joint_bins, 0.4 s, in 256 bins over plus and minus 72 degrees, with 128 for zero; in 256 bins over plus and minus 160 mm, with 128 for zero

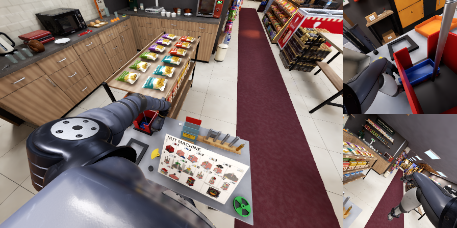R joints -2 54 40 126 85 -67 -8, 460 -370 563, 52 24 -82, 74 35 57, 96, tips 15 -12 123, 21 106 124, 4 106 125, -13 107 122, -28 104 102. L joints 55 31 -111 34 104 -84 -158, 407 425 41, -7 26 -96, 97 23 -1, 12, tips 15 -28 124, 15 -67 126, 7 -43 71, -10 -41 62, -21 -40 56. Torso joints 879. Base. Head 36 52. Camera 111 44 823, 50 36 -79, 58 -81 0

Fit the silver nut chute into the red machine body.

128 128 128 128 128 128 128 255 128 128 128 128 128 128 128 128 128 128 128 128 128 128 128 134 133 128 146 126 126 140 34 128 128 128 128 128 128 128 128 129 128 128 129 127 128 129 128 128 128 128 128 128
